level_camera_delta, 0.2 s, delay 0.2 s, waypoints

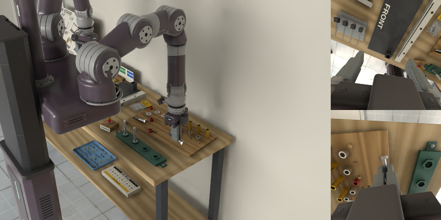R 47 939 1352, 2 100 -1, -59 1 -81, 9. L -352 767 1736, 0 100 0, 83 0 -55, 94. Base. Camera 1749, 0 52 86, 100 0 0

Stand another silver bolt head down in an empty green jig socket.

R470499493527488521491 L500500500 B501500500
